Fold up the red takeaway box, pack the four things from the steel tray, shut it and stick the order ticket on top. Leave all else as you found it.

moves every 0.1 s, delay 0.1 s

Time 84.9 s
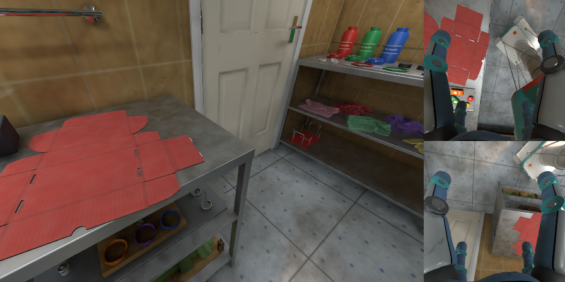C534 R586454309500600499400500503126t500427623i572500623m500572623r428500623e623433262 L494453313500600500600500497126t500573623i573500623m500427623r427500623e429424284 E500534

B499492579
R500499499 L500499499 B500495576
B500497577
B501500576
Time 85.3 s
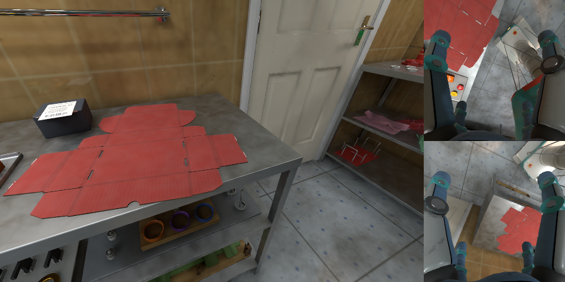C534 R586454309500600499400500502126t500427623i572500623m500572623r428500623e623433261 L494453313500600500600500497126t500573623i573500623m500427623r427500623e429424285 E500534

B501502571
B501504566
B501506559
B501509551
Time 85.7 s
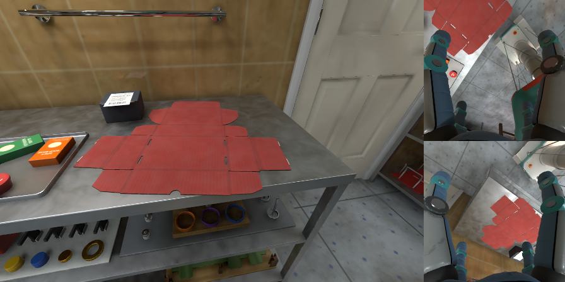C534 R586454309500600499400500502126t500427623i572500623m500572623r428500623e624433260 L494453313500600500600500497126t500573623i573500623m500427623r427500623e430424285 E500534

B501510543
R501499499 B500512534
B500514524
L501498498 B500515517
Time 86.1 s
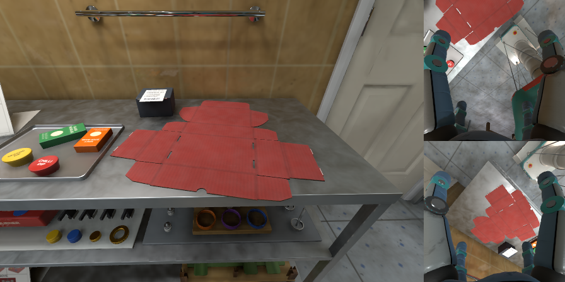C535 R586454309500600499400500503126t500427623i572500623m500572623r428500623e625433258 L494453314500600499600500497126t500573623i573500623m500427623r427500623e431424286 E500534

R501498498 L501498498 B499516507
hold
R501498497
hold
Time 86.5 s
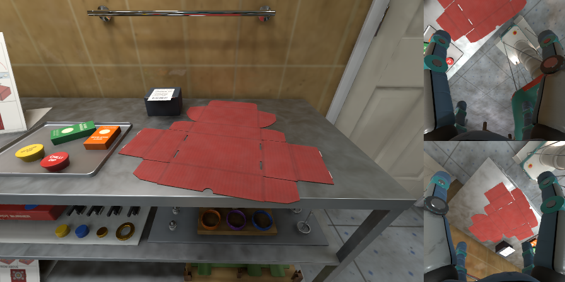C534 R587454308500600499400500502126t500427623i572500623m500572623r428500623e625433257 L494453313500600500600500497126t500573623i573500623m500427623r427500623e432423287 E500534

hold
hold
hold
hold
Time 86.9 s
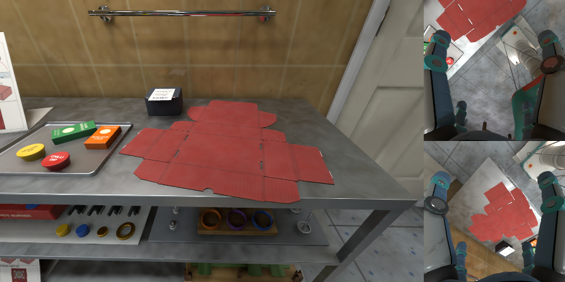C535 R587454308500600499400500502126t500427623i572500623m500572623r428500623e625433257 L494453313500600500600500497126t500573623i573500623m500427623r427500623e432423286 E500534

hold
hold
R496516510503501500500t500507500i494500500m500494500r506500500e500500499 L500507499t500493500i493500500m500507500r507500500e497499500 B500500500
R491533520505502500500t500512500i488500500m500488500r512500500e501504503 L500515498t500488500i488500500m500512500r512500500e494499499
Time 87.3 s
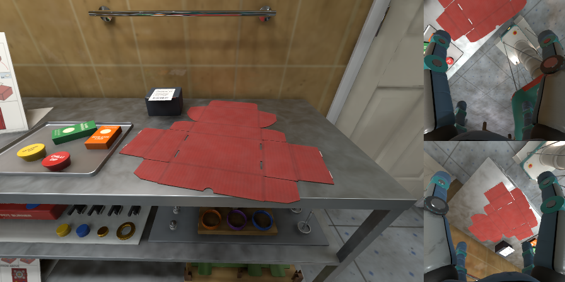C535 R586455309500600500400500503126t500428623i572500623m500572623r428500623e625433257 L494453313500600500600500497126t500573623i573500623m500427623r427500623e431423286 E500534

R490539524506503499500t500511500i489500500m500489500r511500500e500510508 L500517499t500489500i489500500m500511500r512500500e493502501
R490539526506504499500t500509499i490500499m500490499r510500499e499512510 L500517500t500491500i489500500m500511500r511500500
R490539525507503500500t500506500i490500500m500490500r510500500 L500518500t500494500i489500500m500511500r511500500
R490538524507503500500t500505500i496500500m500496500r504500500 L500517499t500495500i489500500m500511500r511500500
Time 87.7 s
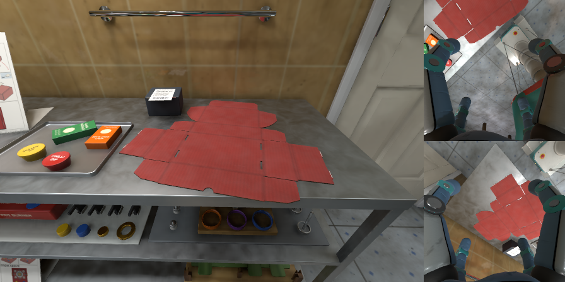C535 R582472321502600508400501508104t500441623i558500623m500558623r442500623e625438261 L494461313500600500600500498104t500559624i558500624m500442624r442500624e429425287 E500534

R490538524506503499500t500505500i495500500m500495500r505500500 L500517499t500495500i489500500m500511500r511500500
R490539524506503499500t500498500i495500500m500495500r505500500 L500517499t500494500i489500500m500511500r511500500
R490539525507503500500t500508501i478500499m500478499r522500499 L500518499t500493500i489500500m500511500r511500500
R490538524507503500500t500502500i499500500m500499500r501500500 L500518499t500492500i488500500m500511500r512500500
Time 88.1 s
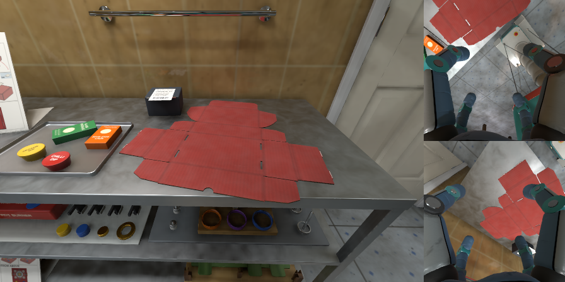C535 R578490332504598518401502512094t500445623i551500623m500551623r449500623e622445268 L494470313500600500600500497084t500552624i545500624m500455624r455500624e427429289 E500534

R491538524507503499500t500507500i493500500m500493500r507500500 L500517499t500491500i488500500m500512500r512500500
R491539524507503499500t500499499i509500500m500509500r491500500 L500517499t500491500i488500500m500512500r512500500
R490539524506503500500 L500517500t500489500i487500500m500513500r513500500
R490538525506503500500 L500517499t500488500i487500500m500513500r513500500
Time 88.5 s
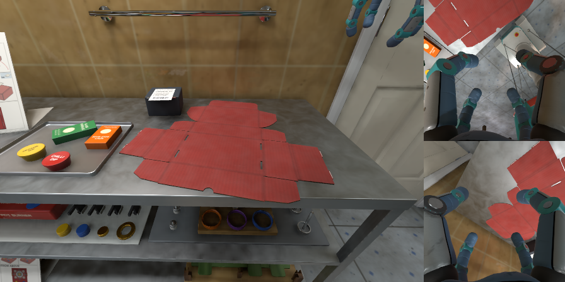C534 R574508343506596527401501517084t500450623i547500624m500547624r453500624e618454275 L494478313500600500600500497060t500541624i532500624m500468624r468500624e426433291 E500534

R490538525507503499500 L500517499t500487499i494500499m500509499r506500499
R490538524507503499500 L500517499t500487499i493500499m500507499r507500499
R490539524507503500500 L500518499t500487500
R491536522506502500500 L500516499t500494498i488500496m500511496r512500496
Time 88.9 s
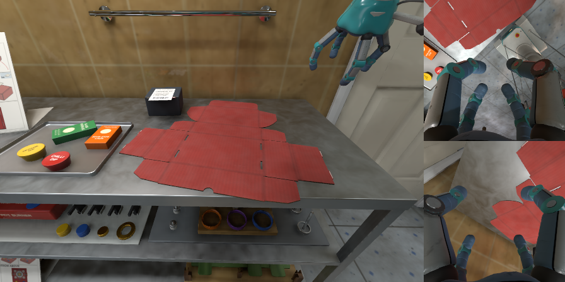C534 R570526355508593535402500521090t500448623i551500623m500551623r449500623e611464282 L494486313500600499600500497034t500526623i522500623m500479623r478500623e425436293 E500534

R494521513504501499500 L500509499t500498500i498500500m500501500r502500500
R498505504 Lt500495498i495500498m500506498r505500498
L500499498t500487495i486500493m500514493r514500493
Lt500499500i499500500m500501500r501500500
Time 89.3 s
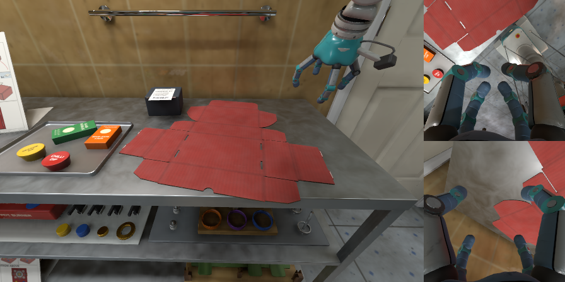C534 R568534360510591540403500523090t500448623i551500623m500551623r449500623e608468284 L494490313500600499600500497021t500519622i515500621m500485621r485500621e425438293 E500534

Lt500496498i493500497m500507497r507500497
Lt500506504i510500505m500490505r489500505
R500497498 L500497499r491500504
L500497498
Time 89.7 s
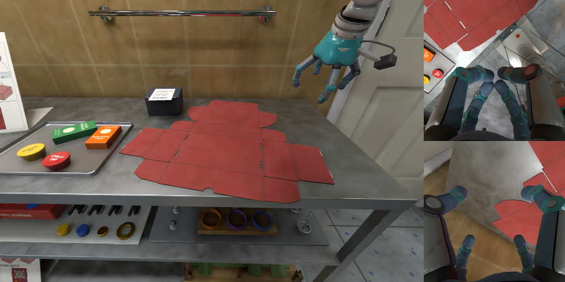C535 R568534360510591540403500522090t500448623i551500623m500551623r449500623e608468284 L494490313500600499600500497016t500516622i513500621m500488621r487500621e425438293 E500534

hold
R500498499 L500498499
hold
hold
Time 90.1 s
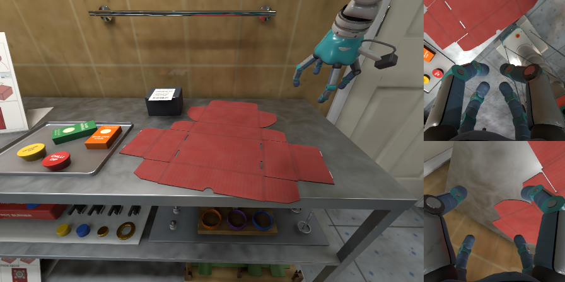C535 R568533360509591540403500522090t500448623i551500623m500551623r449500623e608468284 L494490313500600499600500497024t500519624i518500623m500482623r481500623e424438293 E500534

hold
L502500497499500498500e499499500
L506501495496501495500e498500500
L510502493494502492500e497503501
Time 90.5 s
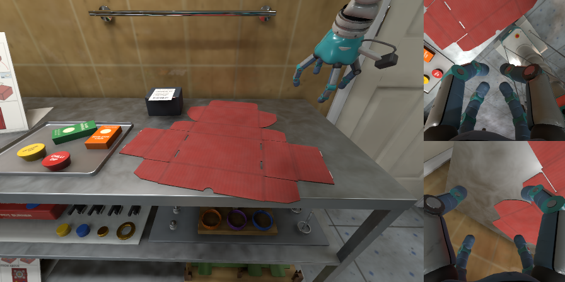C534 R568534360509591540403500523090t500448623i551500623m500551623r449500623e608468284 L495490313502600498600498497024t500519624i519500623m500481623r481500623e424438293 E500534

L514502490492502488500e495507502
L519501488490502484500e495509503
L523499487488501481500e493510503
L526495488486500478500e492511503
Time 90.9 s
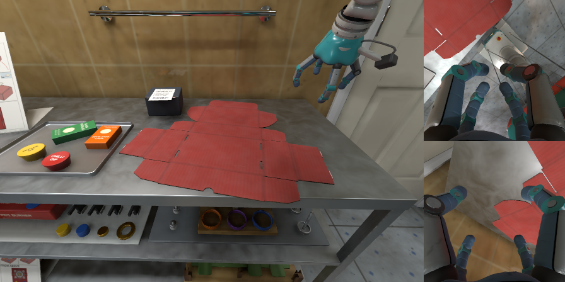C535 R568533360509591540403500523090t500448623i551500623m500551623r449500623e608468284 L503491308521596484597478496024t500519624i519500623m500481623r481500623e422441294 E500534

L528490490485498474500e490514503
L530485494485495471500e488516503
L530479500485492469500e488517503
L527473509486488468500e486518502
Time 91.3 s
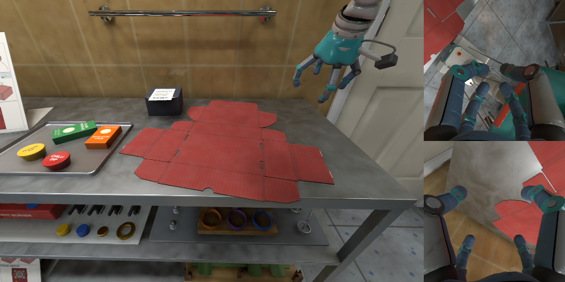C535 R568534360509591540403500522090t500448623i551500623m500551623r449500623e608468284 L516486304558574466581442510024t500519624i519500623m500481623r481500623e417447296 E500534

L523470520486484468500e485519501
L517469532486479469500e486520501
L508471545486474471500e484522500
L498477556487470474500e486521500
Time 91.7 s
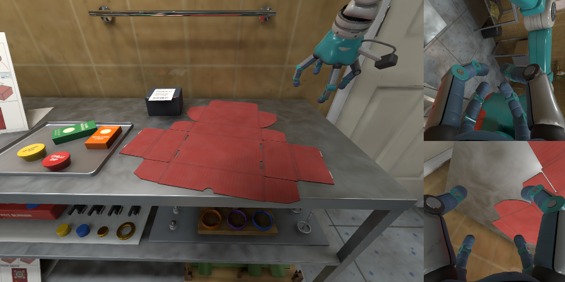C535 R568533360509591540403500522090t500448623i551500623m500551623r449500623e608468284 L526473316592532476539419543024t500519624i519500623m500481623r481500623e411456296 E500534

L488486564488466479500e485519498
L477498569488464484500e485520498
L468508569488463489500e487519498
L460519566488463495500
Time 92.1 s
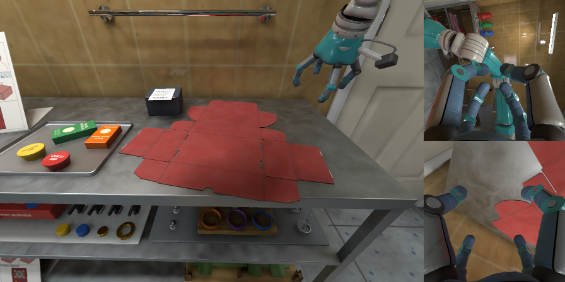C535 R568534360509591540403500523090t500448623i551500623m500551623r449500623e608468284 L520469346597504524488425565024t500519624i519500623m500481623r481500623e405464296 E500534

L454530559487465501500
L449537550486467504500e489514496
L447544539484469508500e491517497
L446550528482472511500e491516496
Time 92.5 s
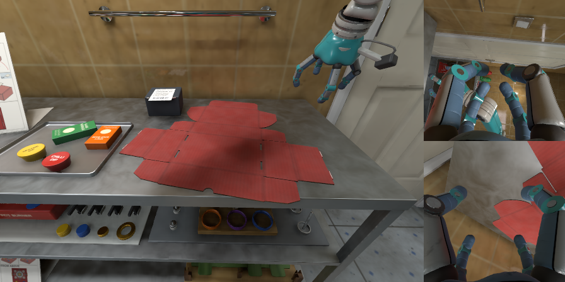C534 R568534360509591540403500522090t500448623i551500623m500551623r449500623e608468284 L499485372573517567456437564024t500519624i519500623m500481623r481500623e401470294 E500534

L448552517481476512500e493513497
L451552507481480512500e492511496
L455549498481483513500e493510496
L459544492481487512500e493508496
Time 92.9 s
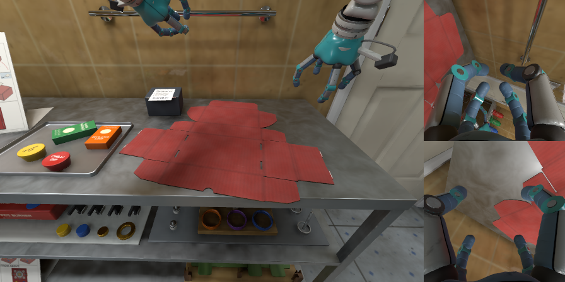C535 R568533360509591540403500523090t500448623i551500623m500551623r449500623e608468284 L475508379541549577445446563024t500519624i519500623m500481623r481500623e397475292 E500534

L465539488482490511500e495507497
L470533485483492510500e496507497
L476526485486494508500e497505498
L482520486489496506500e497504498
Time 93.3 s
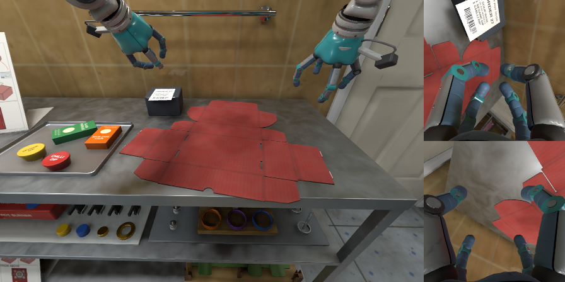C535 R568534360509591540403500523090t500448623i551500623m500551623r449500623e608468284 L460526374521573565444454569024t500519624i519500623m500481623r481500623e395478291 E500534

L487515488491497505500e499505499
L492508492494498503500e499502499
L496502496
hold
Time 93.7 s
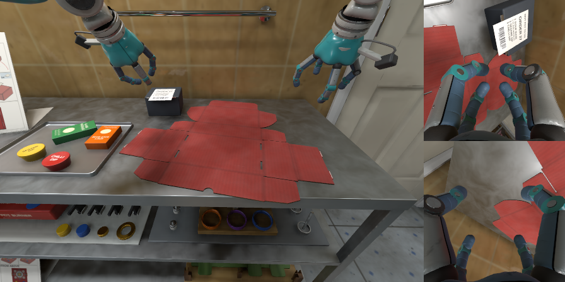C535 R568534360509591540403500523090t500448623i551500623m500551623r449500623e608468284 L455532369514581557444458572024t500519624i519500623m500481623r481500623e394479290 E500534

L500498499500500500500
hold
hold
hold
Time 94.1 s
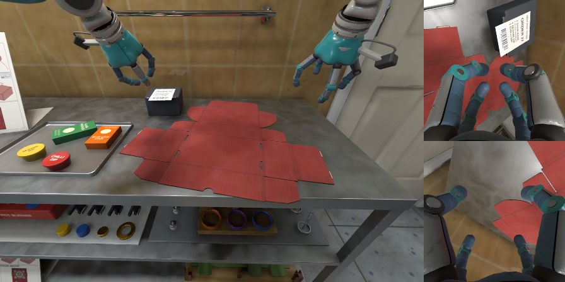C535 R568534360509591540403500523090t500448623i551500623m500551623r449500623e608468284 L454532369513581557444458572024t500519624i519500623m500481623r481500623e394479290 E500534

R500513503 L501518505
R501528508500500501500 L501537511
R500535510e488518506 L501546514
R500531510 L500540513
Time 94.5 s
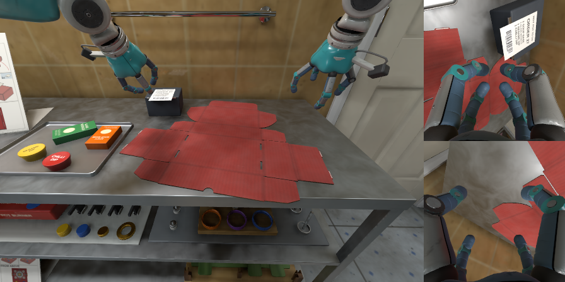C535 R568542362509592539403500523090t500448623i551500623m500551623r449500623e605473286 L455543373513581557444459572024t500519624i519500623m500481623r481500623e399486291 E500534

R500517505 L500524506
R500505500500501500500
R500498499
hold
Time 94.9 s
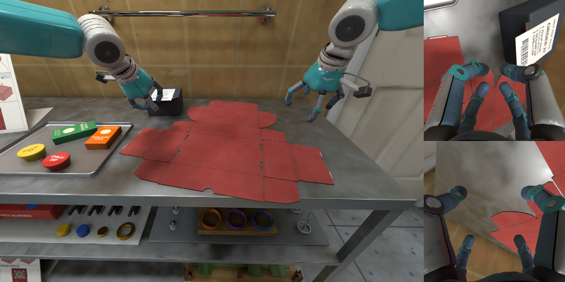C534 R568549364509592539403500523090t500448623i551500623m500551623r449500623e603477287 L455552375514581557444458572024t500519624i519500623m500481623r481500623e402490292 E500534

hold
hold
R501514501 L501515504501500500500
R502530503501499500500 L501532509502499500500
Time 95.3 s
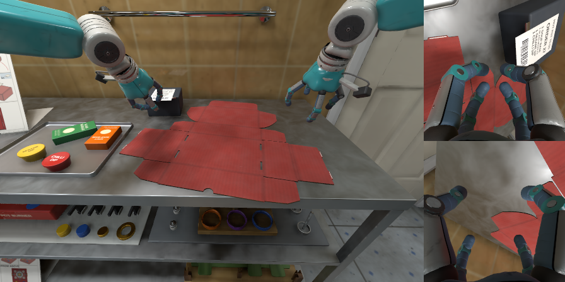C534 R569550365509591539403499523090t500448623i551500623m500551623r449500623e602478287 L455553376514581558444458572024t500519624i519500623m500481623r481500623e403491292 E500534

R501538503 L502539511502499499500
R501534501500499499500 L502534511
R500524498 L501524506501500500500
R500513498 L500514501
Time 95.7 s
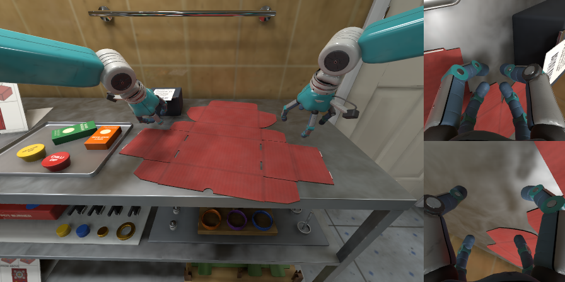C535 R569565365509591539402500522090t500448623i551500623m500551623r449500623e598487287 L456569380514579559443457570024t500519624i519500623m500481623r481500623e413500291 E500534

R500505499 L500506499
L500503499
Ri503500500 Li503500501m500498501
R500503500501500500500 Lm500497501
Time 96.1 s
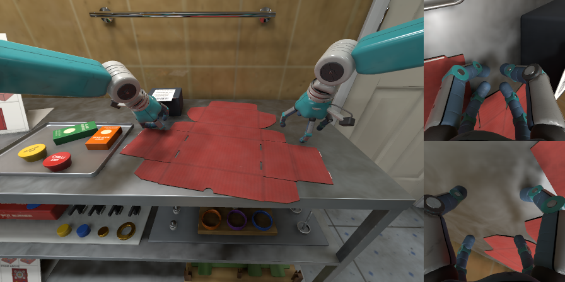C534 R569567365509592539402500522090t500448623i549500623m500551623r449500623e598488288 L456571381514579560443457570023t500519624i517500622m500483622r481500623e415501291 E500534

Ri504500501 L500502500i504500501m500496501
Ri505500501 Li505500502
R500502499 L500502499
R499501493i506500501 L499501493i506500502m500495502
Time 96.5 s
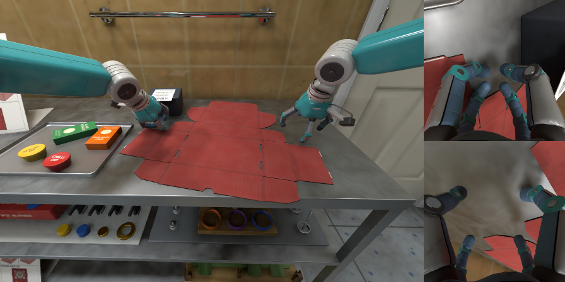C534 R569567365509591539402500522090t500448623i549500623m500551623r449500623e598488288 L456571381514579560443457570023t500519624i517500622m500483622r481500623e415501291 E500534

R497500486 L497500485
R498500482i509500501 L496500475500499500500i507500502m500494502
R499500482500498500500i509500500 L497501468500497500500
R500501484i510500500 L498501465500496500500i506500502
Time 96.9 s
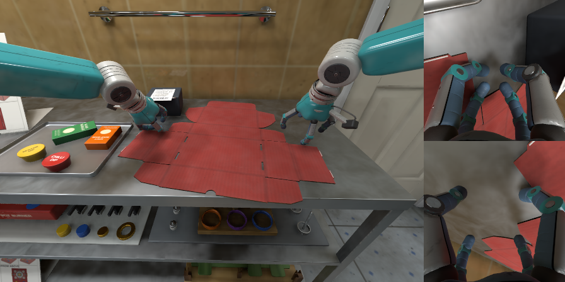C534 R568567360509591540402500521090t500448623i549500624m500551623r449500623e603487285 L455571373513579560443456569024t500519624i518500623m500481623r481500623e405501288 E500534

R500502484500498500500 L498501465499496500500m500495502
R500502483500497500500i510500499 L498501465499496500500
R500501483500496500500i511500499 L497501465500495500500
R500501483500495500500 L497501465500495500500i505500502
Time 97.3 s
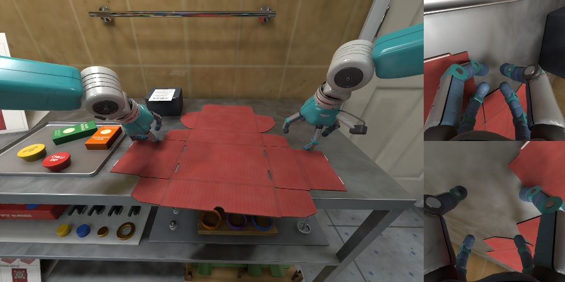C534 R567567354507591540401500517090t500448623i549500624m500551623r449500623e607486283 L454571359509579561439456566025t500519624i519500623m500481623r481500623e395504283 E500534

R500502484500495499500i511500499 L497501465499494500500
R500502484500495499500 L498501466499494500500
R499501484500494500500i511500499 L498501469500495500500m500496501
R499501486500494500500 L499501475500496500500
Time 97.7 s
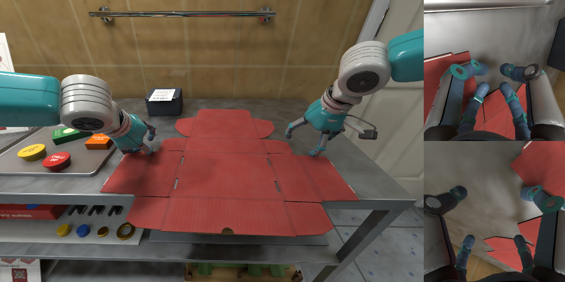C534 R567566348504591541400500510090t500448623i551500623m500551623r449500623e612485280 L453570345504579561434456561026t500519624i520500623m500480624r481500623e390506278 E500534

R499502490500495500500 L499501481499497500500i504500502
R499502494500497500500i510500499 L499501489499498500500
L499501495m500497501
Ri511500498
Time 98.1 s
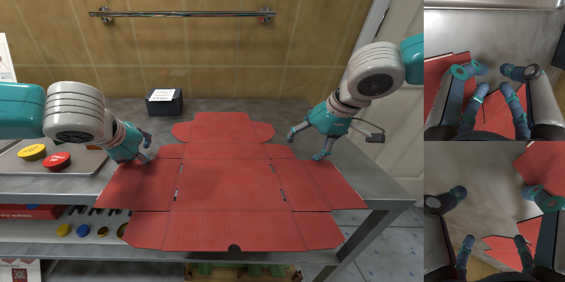C534 R566566345501591541400500503090t500448623i551500623m500551623r449500623e613484279 L452570340502579561431457558026t500519624i519500624m500480623r481500623e388508277 E500534

hold
R500499499 L499498498t500495500i497500501m500503501r505500500
R500487502499501502500i510500499 L500484498t500494500i495500500m500505500
R501475506499504506500 L503469498501500500500i494500500m500506500r505500500
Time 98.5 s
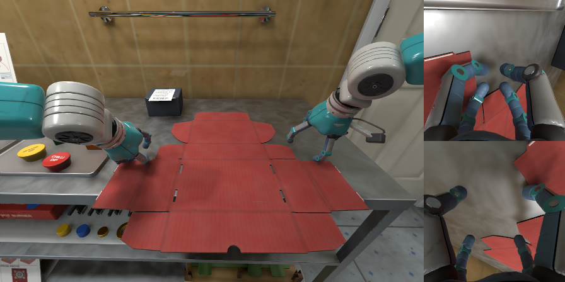C534 R566566345501592540400499504090t500448623i556500622m500551623r449500623e613483279 L452570339502579561431457559023t500517624i519500624m500481624r483500624e388506277 E500534

R501476509497509515500i497500501 L514472490502502500500t500494497i489500495m500510495r508500496
R502487509494513524500i492500501 L525486480503504500500t500499499i498500499m500503499r502500499
R502494511493515527500i491500501 L533495473504506499500
R502495512493516527500 L536499470505507499500t500502501
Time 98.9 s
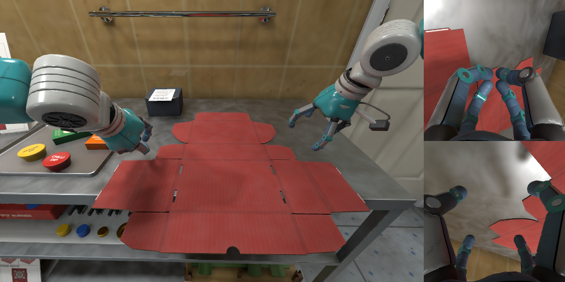C534 R566558349482592536405474520090t500448623i556500623m500551623r449500623e617483276 L460561334505577564434455560010t500512622i511500622m500488622r489500622e390507279 E500534

R501495511493516528500 L536500469505506499500r499500501
R501495511493516528500 L537500468505506499500r499500501
R501496511493516527500 L537499468505506499500
R501496511493516527500 L537499469505506499500
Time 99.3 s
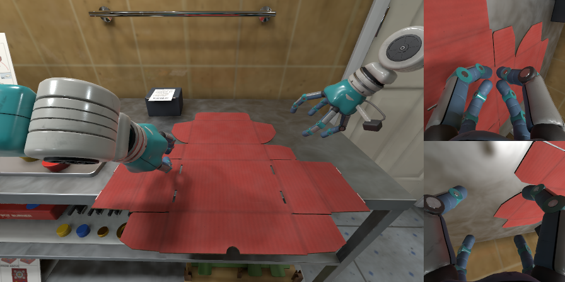C534 R566557355454582535431443545090t500448623i552500623m500551623r449500623e618491273 L476561320513572568439451563013t500513623i513500623m500487623r487500623e399514278 E500534

R501496510493516528500 L537500469504506499500
R501496510493515528500 L537499469504507499500
R501497510493515528500 L536499469505507499500
R499499509493516527500 L536499469505506499500
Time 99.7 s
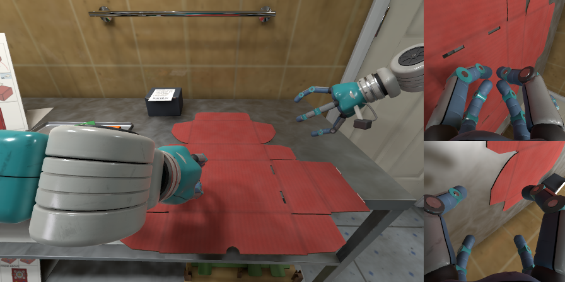C534 R566555360433561541473428563090t500448623i552500623m500551623r449500623e616503269 L492561306521567571444448565013t500513623i513500623m500487623r487500623e411521277 E500534

R499501508493516527500e490524493 L534501471505506500500
R500503507494515526500 L530505475504505500500
R498513508496510518500 L519519484502503499500
R496522508498505509500 L508530493
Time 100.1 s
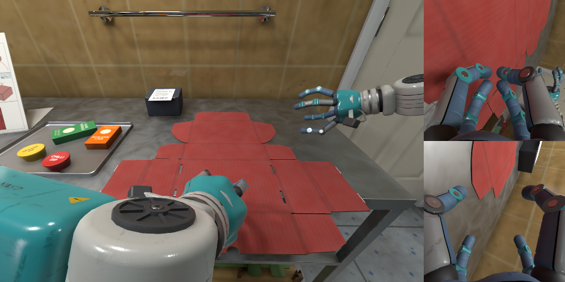C534 R566556364424537553517432571090t500448623i552500623m500551623r449500623e609513268 L506562295527562574449444566013t500513623i513500623m500487623r487500623e422527274 E500534

R496516505 L502525498500501500500e502505495
L500514499
R500498500 L500509499
R498498500 L500508499
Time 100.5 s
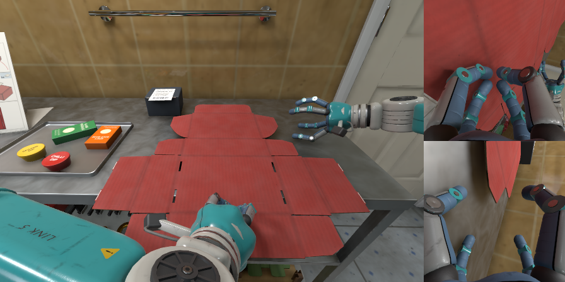C534 R565562366424534555522433571090t500448623i552500623m500551623r449500623e604515270 L507572294528562574450444566013t500513623i512500622m500487623r487500623e423529272 E500534

R487499503 L500504500i502500501
R476499506
R470498507 Li503500502
R470498507
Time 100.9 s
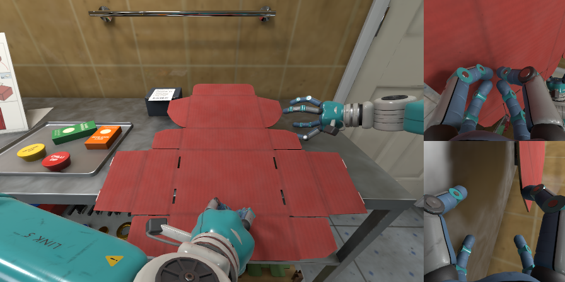C534 R558562368424534555521433571090t500448623i552500623m500551623r449500623e600516272 L507574293528562573450444566013t500513623i512500622m500487623r487500623e423529272 E500534

R470498507
R471499507 Li504500502
R471499508
R472499507t500503500i495500500m500496500r504500500 L500498500
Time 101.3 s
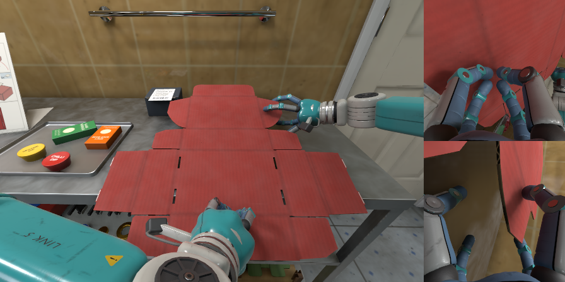C534 R545562372424534555521433571090t500448623i552500623m500551623r449500623e591516276 L507574293528562573450444566013t500513623i512500623m500487623r487500623e423529272 E500534

R483498502t500511500i488500500m500489500r511500500 L500491501i505500502
R495496498500501501500i488500500m500489500r511500500e504499500 L500483502
R501495496t500509500i488500500m500502500r512500500e509499498 L500480506i501500500
R501494497501500501500t500493500i488500500r512500500e507500497 L500483513i499500499
